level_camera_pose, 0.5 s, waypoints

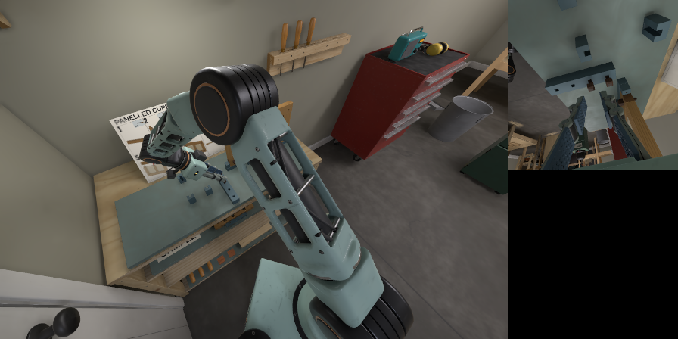R -140 586 431, 47 83 31, -55 0 84, 29. Base. Camera 1524, 0 79 62, 100 0 0
R465646358547583531445500584029 B500500500

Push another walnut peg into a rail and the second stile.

R467654359
